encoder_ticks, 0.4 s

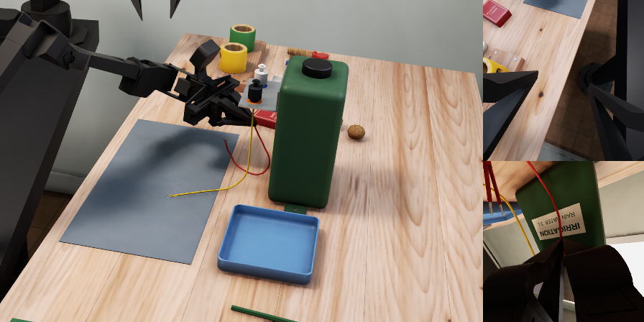R joints 50 49 68 -87 81 118, 572 -173 106, 83 -55 -12, 56 83 4, 1. L joints 19 -8 120 39 56 83, 362 255 141, 11 -59 -80, -98 6 -17, 66. Camera 474 -1377 743, 6 85 -52, 100 -2 8
2616,2602,2818,1061,2972,3392,1,2262,1957,3408,2494,2681,2994,66

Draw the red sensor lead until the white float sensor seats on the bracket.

2618,2574,2818,1131,2954,3287,0,2262,1957,3408,2494,2681,2994,66
